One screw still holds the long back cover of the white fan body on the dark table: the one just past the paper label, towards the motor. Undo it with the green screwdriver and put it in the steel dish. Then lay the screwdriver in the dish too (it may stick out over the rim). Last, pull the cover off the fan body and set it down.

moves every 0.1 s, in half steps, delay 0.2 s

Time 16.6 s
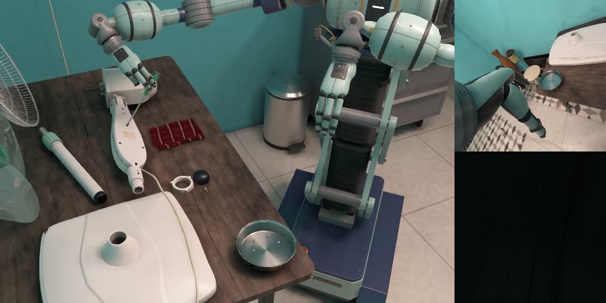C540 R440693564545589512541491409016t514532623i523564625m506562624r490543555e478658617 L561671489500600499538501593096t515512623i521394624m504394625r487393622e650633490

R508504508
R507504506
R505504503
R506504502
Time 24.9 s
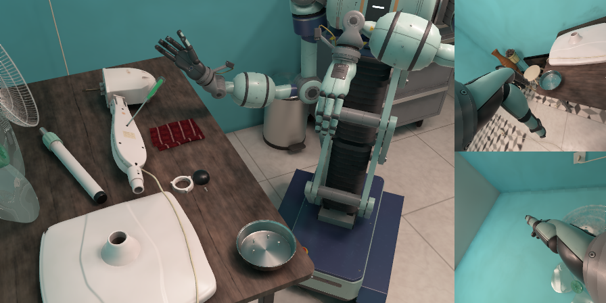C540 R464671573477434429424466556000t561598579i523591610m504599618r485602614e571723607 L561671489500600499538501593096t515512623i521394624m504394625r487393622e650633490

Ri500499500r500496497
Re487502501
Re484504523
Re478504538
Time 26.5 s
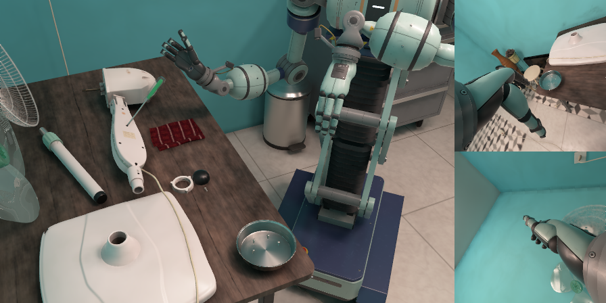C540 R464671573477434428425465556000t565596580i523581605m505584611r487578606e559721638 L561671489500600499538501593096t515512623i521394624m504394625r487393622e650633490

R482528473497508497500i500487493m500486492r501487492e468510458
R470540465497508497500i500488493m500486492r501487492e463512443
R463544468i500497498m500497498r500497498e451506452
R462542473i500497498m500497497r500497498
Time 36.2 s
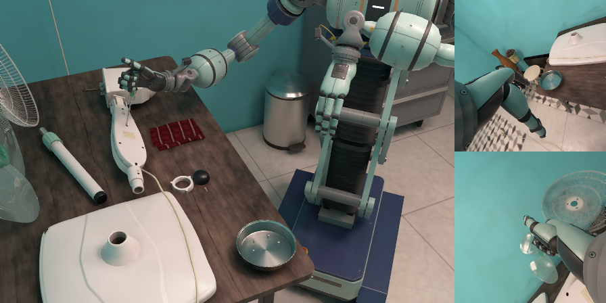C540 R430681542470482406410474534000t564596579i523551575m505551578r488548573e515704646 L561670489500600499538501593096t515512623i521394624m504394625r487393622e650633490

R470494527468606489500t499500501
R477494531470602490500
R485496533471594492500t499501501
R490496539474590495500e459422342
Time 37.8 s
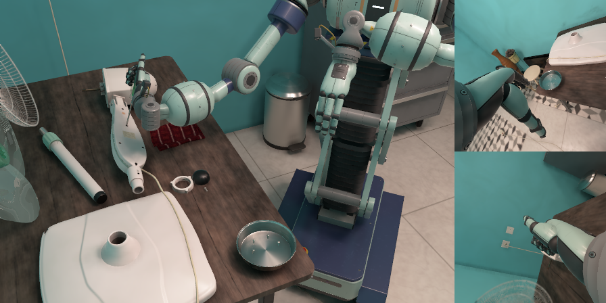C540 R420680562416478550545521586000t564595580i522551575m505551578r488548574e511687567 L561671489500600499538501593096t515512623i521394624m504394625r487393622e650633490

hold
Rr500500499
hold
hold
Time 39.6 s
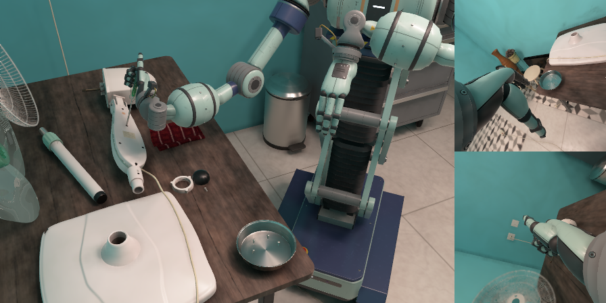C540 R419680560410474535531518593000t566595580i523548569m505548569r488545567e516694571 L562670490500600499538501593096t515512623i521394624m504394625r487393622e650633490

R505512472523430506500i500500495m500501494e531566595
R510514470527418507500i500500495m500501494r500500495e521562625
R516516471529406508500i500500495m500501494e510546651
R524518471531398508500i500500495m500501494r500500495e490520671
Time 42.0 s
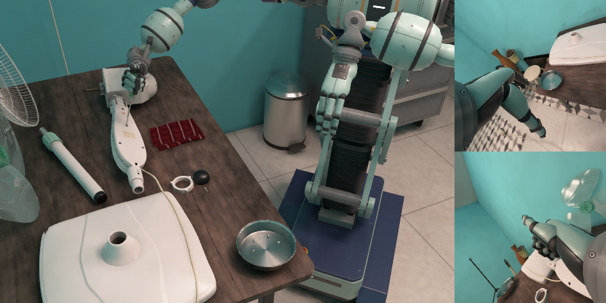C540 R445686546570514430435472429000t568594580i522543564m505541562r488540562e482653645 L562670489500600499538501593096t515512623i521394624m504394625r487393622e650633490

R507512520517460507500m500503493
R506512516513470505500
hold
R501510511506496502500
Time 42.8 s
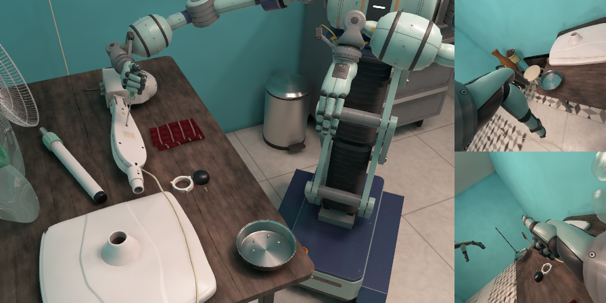C540 R447688551589523462466480408000t568594580i522543563m505540561r488540561e481663630 L562670490500600499538501593096t515512623i521394624m504394625r487393622e650633490

R500504506499508502500i500504503m500505505r500503503
R500500506500510500500i500506508m500509515r500506510
R501498504500512500500i500507509
R502496501496514499500t496502500i500506507m500507511r500505506
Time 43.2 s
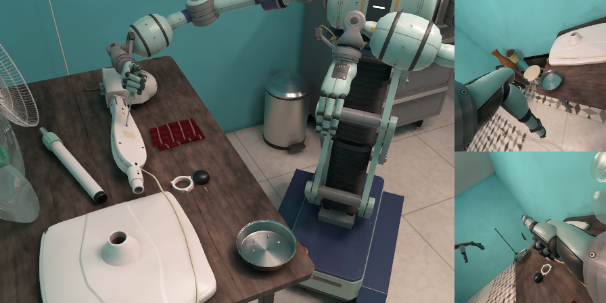C540 R447688551588523460464479409000t568594580i522543564m505541562r488541563e481662632 L562671489500600499538501593096t515512623i521394624m504394625r487393622e650633490

R504496499494518498500t497502500i500506506m499507508r499506505
R504496499492522498500t497502500i500505504m500506505
R502494501492526500500m500502501r500504503
R500492500488532499500m500499498r500502501
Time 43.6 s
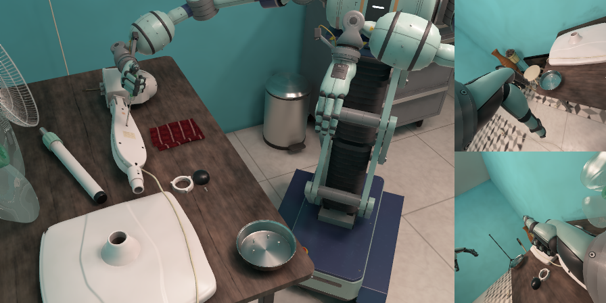C540 R446687550584522450455478414000t565595580i523550575m505550578r488547573e481658638 L561671489500600499538501593096t515512623i521394624m504394625r487393622e650633490

R499492498486536496500i500502501m500500501r500502501e500466516
R499492498487538495500t501499500i500501500m499500500r500501500
R499490498486540496500
R499490496486540496500m500500499r500500499
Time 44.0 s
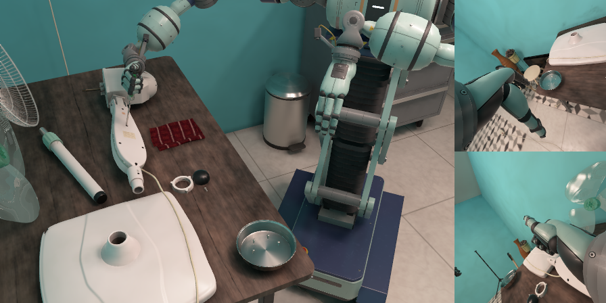C540 R444686547570516431436472428000t564596580i522554578m505552579r488550576e481649644 L561670490500600499538501593096t515512623i521394624m504394625r487393622e650633490

R499490496486542496500i500499499
R494488498485544496500m501500499
R492488500485546496500t499501500
R490488499485546496500t497502500i500499499m500499498r500500499
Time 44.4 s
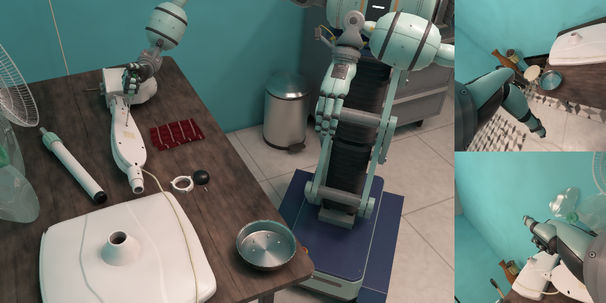C540 R441685543546507412417469454000t565595580i522555578m505553579r488550576e479637642 L561671489500600499538501593096t515512623i521394624m504394625r487393622e650633490

R490490499485546496500t495503499
R482490504481556495500t497501499e516594533
R474488506477570494500i500500499m500500499r500500499e536658545
R469492508475580493500t501499500e555710525
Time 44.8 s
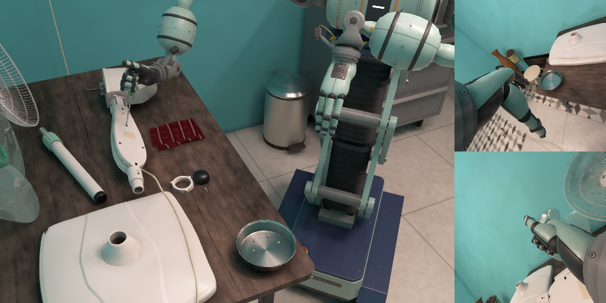C540 R437683542513495401406468489000t563597580i522554577m505552577r488550575e480638643 L561671489500600499538501593096t515512623i521394624m504394625r487393622e650633490

R470490513471588492500e564722469
R470488513469594492500m500500499e563698403
R473490518469598492500t501500500e558662352
R475492524469602492500e552616317
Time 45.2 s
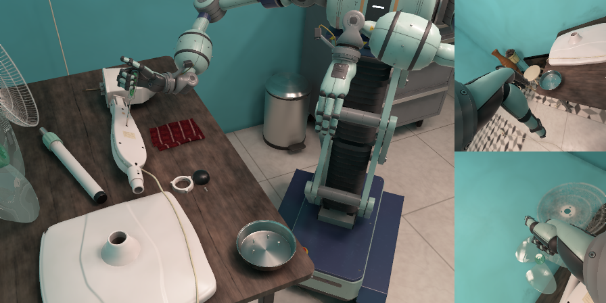C540 R428681543456477413416476549000t562597579i522554576m505552577r488550575e488671647 L561670490500600499538501593096t515512623i521394624m504394625r487393622e650633490

R482496530469598492500e542568308
R491498535471588492500t502499501
R495498536475580493500e534500323
R498498531479568494500e534484339
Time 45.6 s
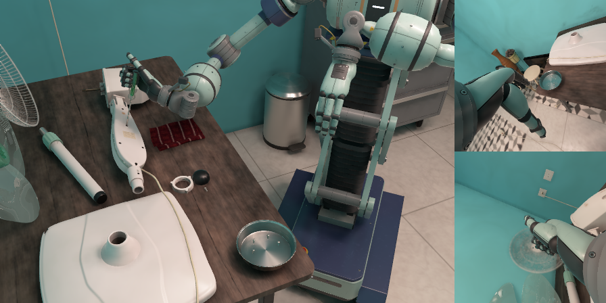C540 R420679550409468472471499596000t563597579i522553576m505552576r488550574e499696616 L561671489500600499538501593096t515512623i521394624m504394625r487393622e650633490

R504500524483554495500e526466362
R508500525486546498500e514450382
R507500527486546498500e505426388
R507500522488538497500e495420408
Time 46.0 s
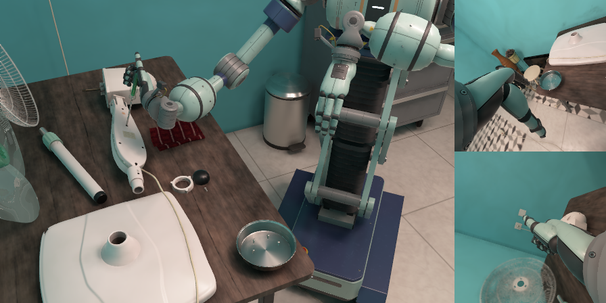C540 R419679558407473525522515596000t566595580i522553576m505552576r488550574e505695588 L561671489500600499538501593096t515512623i521394624m504394625r487393622e650633490

R507498512
R506498508498504499500
hold
hold
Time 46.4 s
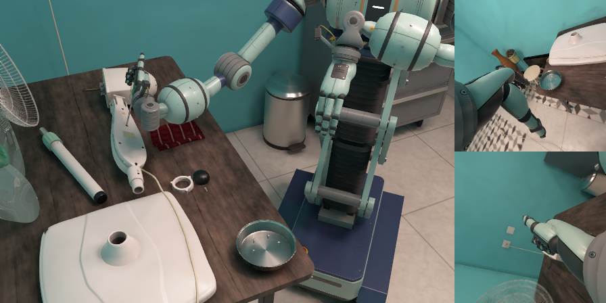C540 R420680562416477549545521587000t566595580i522553576m505552576r488550574e505686574 L561671489500600499538501593096t515512623i521394624m504394625r487393622e650633490

hold
Ri500499498m500500499r500500499
Ri500499497m500499497r500499498
Ri500499496m500499496r500499497
Ri500499495m500499495r500499496
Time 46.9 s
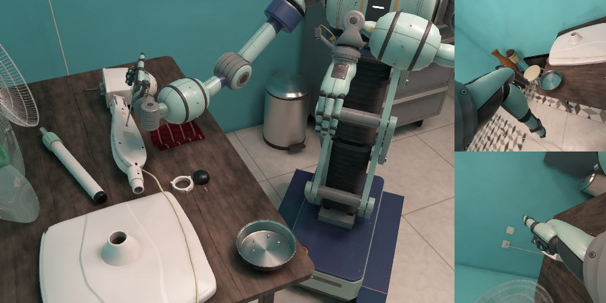C540 R420680562416477550545522586000t566595580i522553576m505552576r488550574e505686574 L561671489500600499538501593096t515512623i521394624m504394625r487393622e650633490

Ri500499495m500500495r500499496
R505500505i500499495m500500494r500499495
R503506505500498500500i500499495m500500494r500499495
R500508500504488499500i500499495m500500494
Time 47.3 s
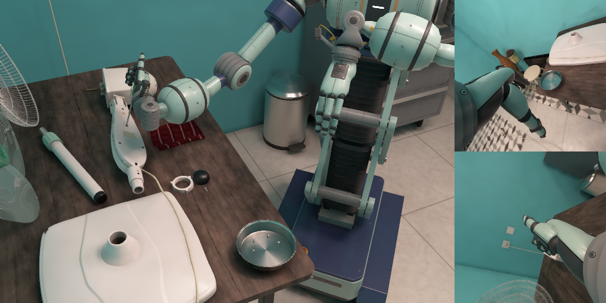C540 R420680562416477550545522586000t566595580i522552573m505550572r488548571e505686574 L561670490500600499538501593096t515512623i521394624m504394625r487393622e650633490

R498510491508470500500i500499495m500500494r500500495e526532505
R498510485512458503500i500500495m500500494r500500495e535554524
R498510483515454504500i500500495m500500494r500500495
R499510481517452505500i501500495m500500494r500500495
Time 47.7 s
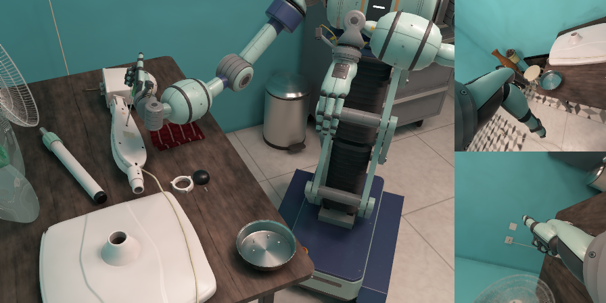C540 R419680561412475540536519591000t567594580i522550571m505548569r488547568e508691577 L562670490500600499538501593096t515512623i521394624m504394625r487393622e650633490

R502510478519440505500i501500495
R505512472523426506500i500500495m500501494r500500495e512548611
R512514470527414507500i500500495m500501494e493528645
R518516472531406508500e478500664
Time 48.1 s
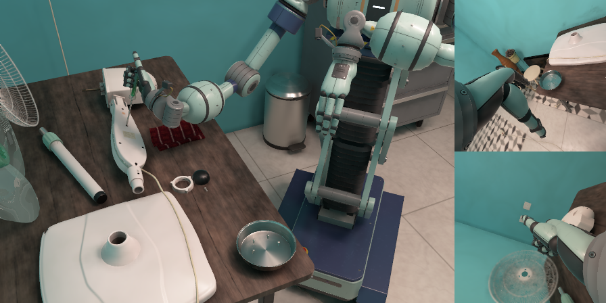C540 R418679555405469502499508600000t567594580i523548569m505546567r488545566e514705592 L562670489500600499538501593096t515512623i521394624m504394625r487393622e650633490

R526518474533402509500i500500495m500501494r500500495e466468669
R532520480533400509500i500500495m500501494e453434661
R533522486531406506500e447410633
R529522493528420503500i500500495m500501494r500501495e451410593
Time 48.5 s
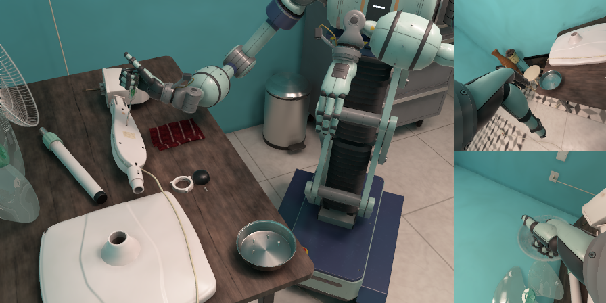C540 R423679545428470437438486577000t568594580i522547568m505545566r488544565e510706629 L562670490500600499538501593096t515512623i521394624m504394625r487393622e650633490

R524520502524436504500m500501494e456418557
R521520506522442504500i500500495m500501494e452416533
R518518509520444503500i500500495m500502494r499501495e442398516
R517518515520446503500m500502494
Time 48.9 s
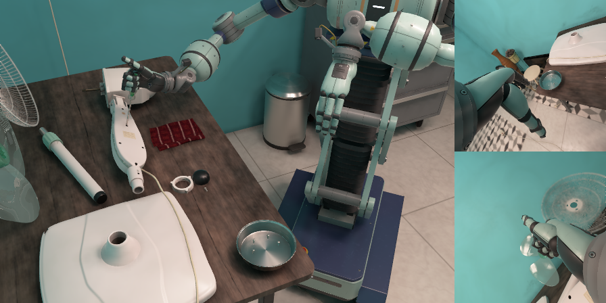C540 R431681541478483404408471526000t568594580i522546567m505544564r488543564e501687653 L562671490500600499538501593096t515512623i521394624m504394625r487393622e650633490

R518516519522446504500i500500495m500502494
R520514520522446504500m500502494r500501495e441388458
R520512520519446505500i500501495e455420449
R519460505509444519500m500502494e458416425
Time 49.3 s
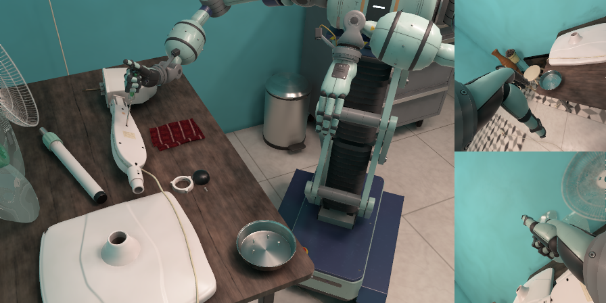C540 R437683541519495402407467484000t568594580i522546566m505543563r488543564e489662656 L562670490500600499538501593096t515512623i521394624m504394625r487393622e650633490

R513510528520452503500i500501495m500502494r500501495e474458448
R512520540525456500500m500502494r500502495e495518480
R519532536524458502500i501501494m500502494e508570494
R510528532516458500500m500502494e508590479
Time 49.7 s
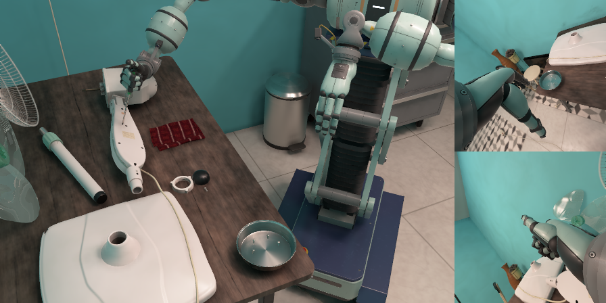C540 R441682542554506416422466447000t569593580i522545566m505542562r488541562e481645645 L561670489500600499538501593096t515512623i521394624m504394625r487393622e650633490

R506524526515460498500m500503494r500501495
R507524522515460498500i500501494m500503494
R509524521515460498500
R507524520515462498500m500503494
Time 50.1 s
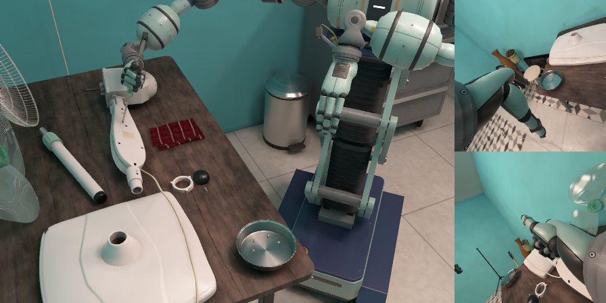C540 R445685548576520438444472422000t569593580i523544565m505541560r488541561e481653643 L562670490500600499538501593096t515512623i521394624m504394625r487393622e650633490

R504522516510476494500m500503494r499501495
R502522509504490493500m500503494
Ri500502494m500503494
Rr500502495
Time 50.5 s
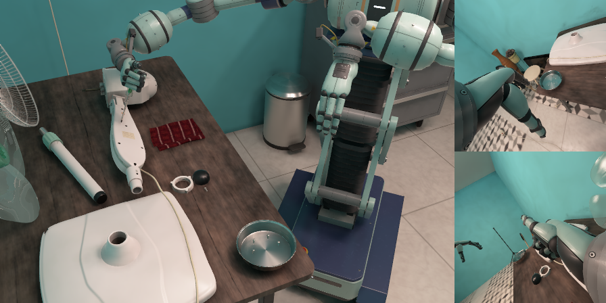C540 R447686551588527460465479409000t569593580i523543564m505540559r488540560e480660633 L562670490500600499538501593096t515512623i521394624m504394625r487393622e650633490

R500518506
R502514507i500502494
R504506509r500502495
R506500510
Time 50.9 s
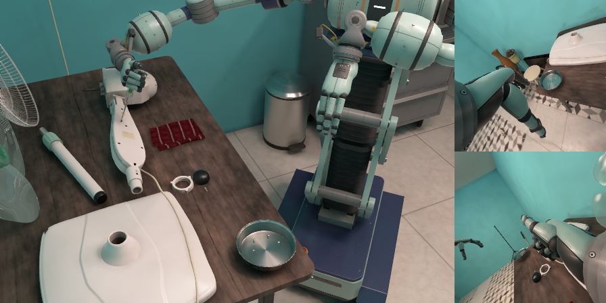C540 R447686551588528462467479408000t569593580i522543563m505540558r488540559e480660632 L562670490500600499538501593096t515512623i521394624m504394625r487393622e650633490

R506494508
R508490508
R511488507r500502495
Ri501502494
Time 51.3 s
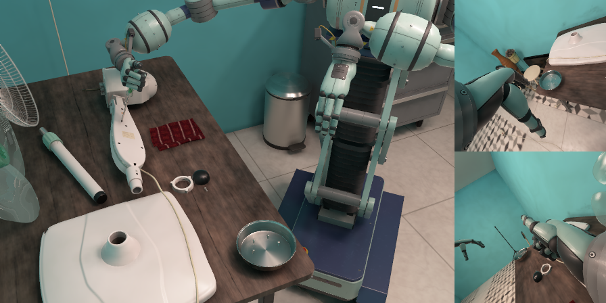C540 R447686552589526462466480408000t569593580i522542563m505540558r488540558e480659633 L561671489500600499538501593096t515512623i521394624m504394625r487393622e650633490

hold
hold
Rr500502495
hold
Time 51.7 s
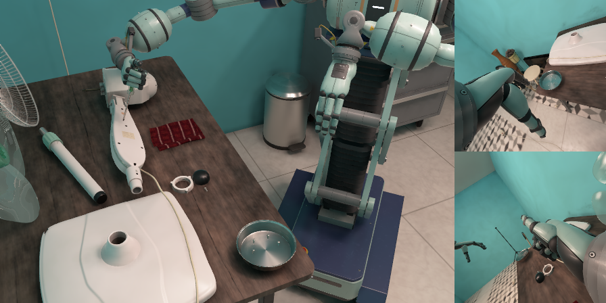C540 R448684552589524462466480408000t569593580i523542562m505540557r488539558e480658634 L561670490500600499538501593096t515512623i521394624m504394625r487393622e650633490

hold
R508498508
hold
hold
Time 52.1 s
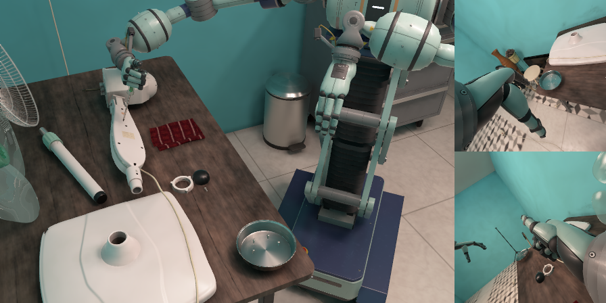C540 R448684552589524462466480408000t569593580i523542562m505539557r488539557e480658634 L561670489500600499538501593096t515512623i521394624m504394625r487393622e650633490

hold
R503492505490512497500
R499488504480526497500
R499488498480536497500e504478532
R499490489482542497500e501458527
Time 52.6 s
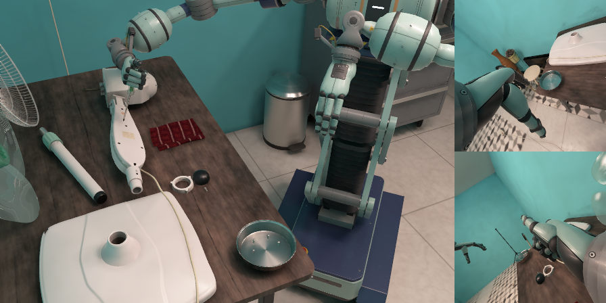C540 R448684551588522458463478410000t569593580i523542562m505539557r488539557e480658636 L561671489500600499538501593096t515512623i521394624m504394625r487393622e650633490

R500490484485546496500e497456518
R500492484485548496500e497464510
R497492487485548496500
R493490488485546496500
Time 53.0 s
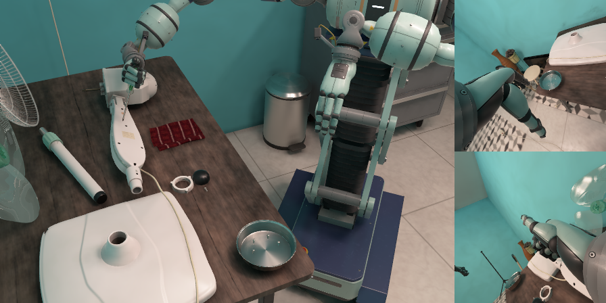C540 R446682547572513432438468429000t569593580i523542562m505539557r488539557e480646644 L561670490500600499538501593096t515512623i521394624m504394625r487393622e650633490

R491490487485548496500
R488490491483552495500
R486490492483556495500
R481490493481560495500
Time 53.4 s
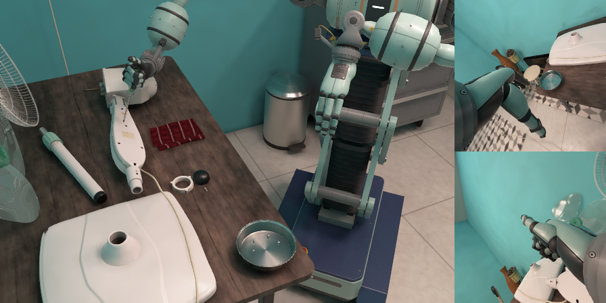C540 R442681542543502410416464459000t569593580i523542562m505539557r488539557e480637643 L561671489500600499538501593096t515512623i521394624m504394625r487393622e650633490

R472490495477570494500e515612514
R465490499475580493500e528658511
R466494510477576492500
R472494511479566494500
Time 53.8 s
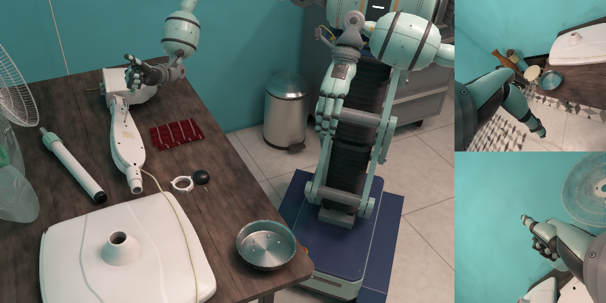C540 R435678539498486401407465507000t569593580i523542562m505539557r488539557e481645645 L561670489500600499538501593096t515512623i521394624m504394625r487393622e650633490

R481494509485550496500
R487498509490536497500
R494498509494520500500
hold
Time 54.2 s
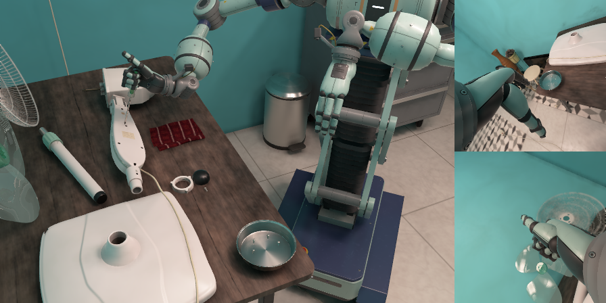C540 R427677541451473417420475555000t569593580i523542562m505539557r488539557e487672642 L561671490500600499538501593096t515512623i521394624m504394625r487393622e650633490

R500498506500500500500
hold
hold
R503500503
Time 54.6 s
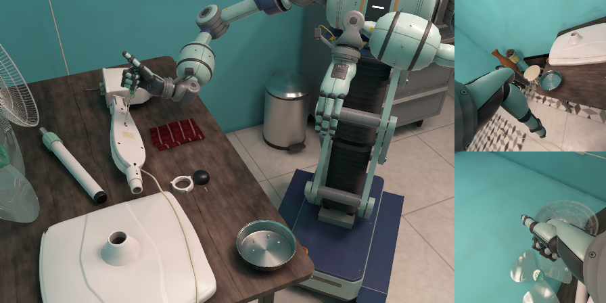C540 R425677541444471422425476562000t569593580i523542562m505539557r488539557e489677640 L561671489500600499538501593096t515512623i521394624m504394625r487393622e650633490

R506504502
R503504503
R501504504
hold
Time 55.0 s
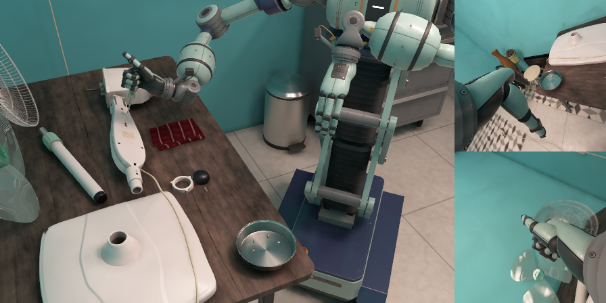C540 R426677541444471422425476562000t569593580i523542562m505539557r488539557e489678640 L561671489500600499538501593096t515512623i521394624m504394625r487393622e650633490

R501502504
hold
hold
hold
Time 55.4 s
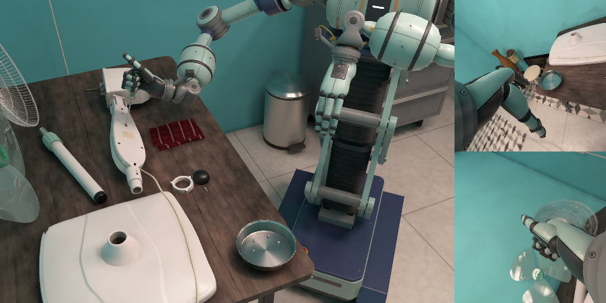C540 R426678541444471422425476562000t569593580i523542562m505539557r488539557e489678639 L561671489500600499538501593096t515512623i521394624m504394625r487393622e650633490

hold
R500498506
R500496508
hold
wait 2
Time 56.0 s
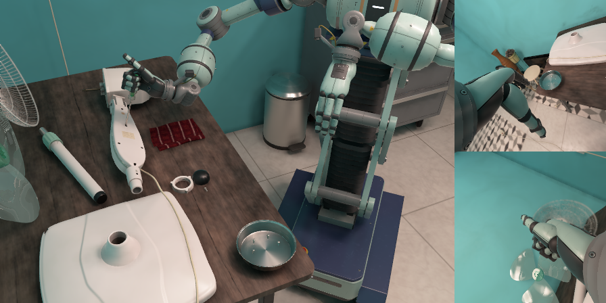C540 R426678541444471422425476562000t569593580i523542562m505539557r488539557e489678639 L561671489500600499538501593096t515512623i521394624m504394625r487393622e650633490

R501500504
hold
R501502502
R499502504
R499504504
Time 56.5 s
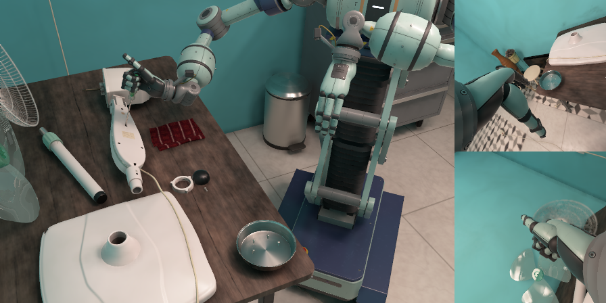C540 R425679541444471422425476562000t569593580i523542562m505539557r488539557e489678639 L561671489500600499538501593096t515512623i521394624m504394625r487393622e650633490

R499506504
R497508503
R497510505
hold
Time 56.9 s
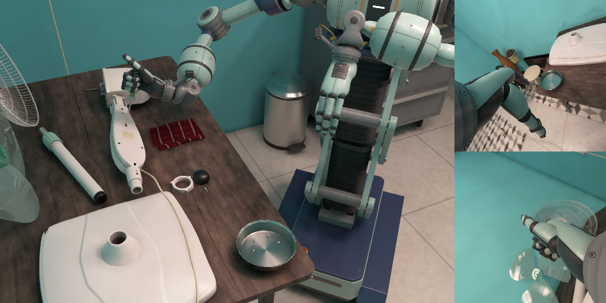C540 R425679541444472422425476562000t569593580i523542562m505539557r488539557e489679639 L562670490500600499538501593096t515512623i521394624m504394625r487393622e650633490

hold
R498504506
R500500506
R502496507
R504494507
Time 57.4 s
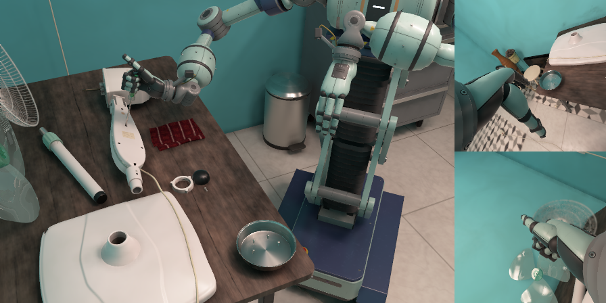C540 R425679540444473422425476562000t570593580i523542562m505539557r488539557e489679639 L561671489500600499538501593096t515512623i521394624m504394625r487393622e650633490

hold
hold
hold
hold
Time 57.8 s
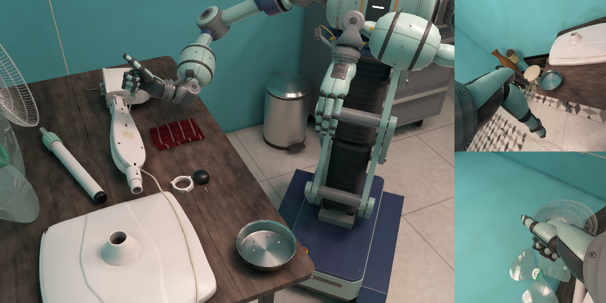C540 R426678541444472422425476562000t569593580i523542562m505539557r488539557e489678639 L561671489500600499538501593096t515512623i521394624m504394625r487393622e650633490

R501500504
R501502504
R499502504
R499502504
R498502506
